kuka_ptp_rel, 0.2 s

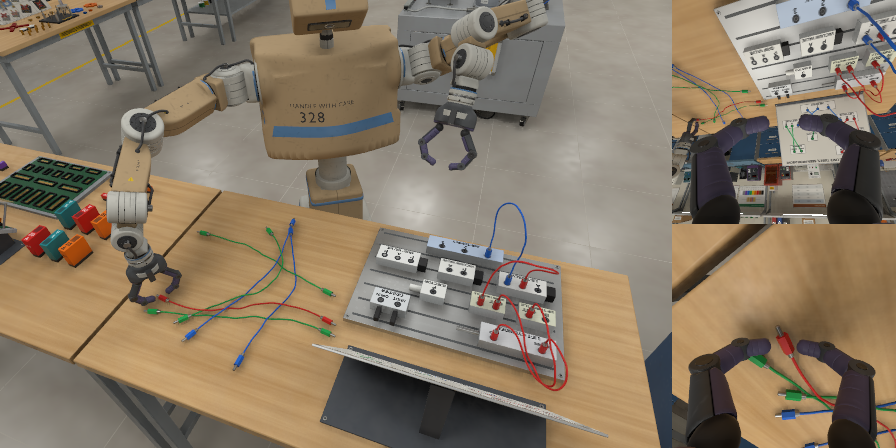R joints 95 48 -124 54 -65 20 -18, 433 -530 11, 0 0 -100, -46 89 0, 27, tips 0 -22 130, 0 21 131. L joints 139 42 -110 115 -62 21 40, 429 197 304, 36 -30 -88, 64 76 0, 30, tips 0 24 130, 0 -23 131. Torso joints 473. Base. Camera 1174 -156 871, -73 10 -68, 17 98 -4

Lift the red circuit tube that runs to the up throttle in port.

R: PTP_REL {A1 -2.06, A2 -0.43, A3 1.40, A4 -1.36, A5 0.48, A6 -0.49, A7 -0.52}
R: GRIP(26.7)
L: PTP_REL {A1 0.07, A2 -0.03, A3 0.02, A4 -0.07, A5 -0.04, A6 0.09, A7 -0.02}
L: GRIP(30.4)
